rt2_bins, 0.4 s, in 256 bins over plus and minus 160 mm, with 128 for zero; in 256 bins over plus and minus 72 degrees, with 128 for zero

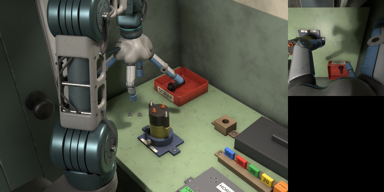R 502 258 120, 0 -1 -100, 71 71 -1, 97, tips 0 -57 158, 124 0 138, 0 59 158, -124 0 138. Camera -18 -542 767, 45 67 -59, 80 -60 -7

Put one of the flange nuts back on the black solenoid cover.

0 128 128 73 128 128 129 158 128 140 111 128 128 128 128 117 116 128 128 128
